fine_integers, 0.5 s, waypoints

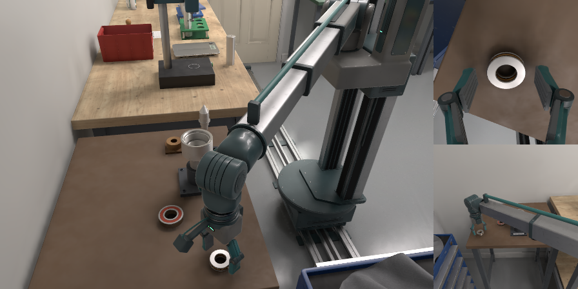R 681 819 26, 0 0 -100, 57 -82 0, 68. Camera 753 1239 628, -12 -80 -59, -99 15 0
68097,81932,2647,-29960,-9446,-48,6763

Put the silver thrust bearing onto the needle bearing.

68117,81950,2466,-29918,-9576,-50,4059
